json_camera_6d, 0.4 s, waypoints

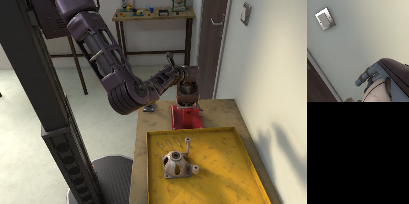R 157 -146 965, 3 -21 98, 100 -3 -3, 26, tips 12 13 104, 13 66 106, 6 36 63, -8 34 55, -18 33 50. Base. Camera 767, -4 -78 -62
{"arm": {"position": [0.157, -0.146, 0.965], "rotation": [-0.032, -0.977, -0.212, 0.999, -0.026, -0.034], "gripper": 0.026, "thumb": [0.012, 0.013, 0.104], "index": [0.013, 0.066, 0.106], "middle": [0.006, 0.036, 0.063], "ring": [-0.008, 0.034, 0.055], "little": [-0.018, 0.033, 0.050]}, "base": [0.000, 0.000, 0.000]}

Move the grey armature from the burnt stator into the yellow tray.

{"arm": {"position": [0.159, -0.129, 1.011], "rotation": [-0.032, -0.989, -0.146, 0.999, -0.027, -0.035], "gripper": 0.026, "thumb": [0.012, 0.013, 0.105], "index": [0.013, 0.065, 0.106], "middle": [0.006, 0.036, 0.062], "ring": [-0.008, 0.034, 0.055], "little": [-0.018, 0.033, 0.050]}, "base": [0.000, 0.000, 0.000]}
